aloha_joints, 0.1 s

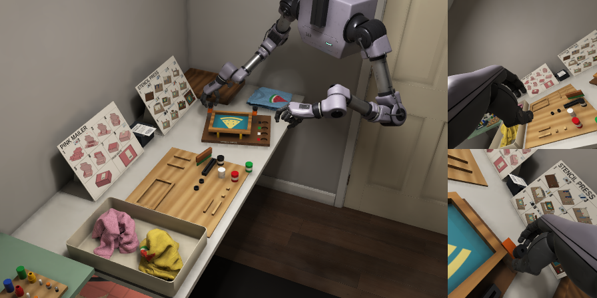R joints -31 36 88 4 -27 49, 290 -537 100, -1 -1 -100, 91 -42 0, 37, tips 15 21 124, 23 72 125, 5 73 126, -11 40 66, -27 38 59. L joints -9 30 136 64 -57 -25, 434 181 411, 34 -41 -84, -54 65 -54, 40, tips 15 -19 124, 23 -74 126, 5 -74 125, -11 -40 66, -27 -38 59. Torso joints 763. Base. Camera 1602 1328 1450, -49 -65 -59, -80 60 1
[-0.149, 0.531, 2.380, 1.112, -0.990, -0.444, 0.42, 0.015, -0.019, 0.124, 0.023, -0.074, 0.126, 0.005, -0.074, 0.125, -0.011, -0.040, 0.066, -0.027, -0.038, 0.059, -0.534, 0.635, 1.539, 0.074, -0.480, 0.853, 0.38, 0.015, 0.021, 0.124, 0.023, 0.072, 0.125, 0.005, 0.073, 0.126, -0.011, 0.040, 0.066, -0.027, 0.038, 0.059, 0.763, 0.000, 0.000, 0.000]

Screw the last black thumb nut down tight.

[-0.149, 0.530, 2.380, 1.111, -0.991, -0.444, 0.42, 0.015, -0.020, 0.124, 0.023, -0.074, 0.126, 0.005, -0.074, 0.125, -0.012, -0.040, 0.066, -0.027, -0.038, 0.059, -0.555, 0.725, 1.551, 0.515, -0.367, 0.311, 0.39, 0.015, 0.020, 0.124, 0.023, 0.073, 0.125, 0.005, 0.073, 0.126, -0.011, 0.040, 0.065, -0.027, 0.038, 0.059, 0.763, 0.000, 0.000, 0.000]
